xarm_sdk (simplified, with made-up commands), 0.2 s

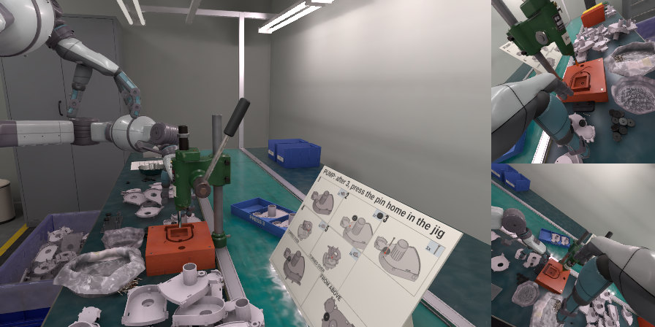R 600 -38 1172, 0 0 -100, 100 0 0, 119, tips 21 -14 152, 30 130 154, 6 130 155. L 766 119 850, -9 -6 -99, -43 90 -1, 119, tips 21 12 152, 33 -128 154, 9 -130 155. Base. Camera 724 -904 1231, 26 94 -23, 96 -27 1
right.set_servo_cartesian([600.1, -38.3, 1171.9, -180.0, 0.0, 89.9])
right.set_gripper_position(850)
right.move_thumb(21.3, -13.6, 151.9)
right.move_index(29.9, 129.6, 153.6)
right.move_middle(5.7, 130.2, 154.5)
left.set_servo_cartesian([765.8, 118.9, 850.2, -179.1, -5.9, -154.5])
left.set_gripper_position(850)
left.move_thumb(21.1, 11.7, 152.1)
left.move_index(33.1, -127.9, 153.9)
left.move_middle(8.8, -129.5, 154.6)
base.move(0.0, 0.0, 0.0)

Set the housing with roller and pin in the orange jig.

right.set_servo_cartesian([600.2, -38.0, 1171.8, -180.0, 0.0, 89.9])
left.set_servo_cartesian([772.6, 125.9, 855.4, -177.9, -10.8, -148.7])
left.set_gripper_position(713)
left.move_thumb(21.1, -1.3, 153.1)
left.move_index(33.1, -116.9, 154.9)
left.move_middle(8.8, -121.5, 154.6)
base.move(-0.2, -0.2, 0.0)
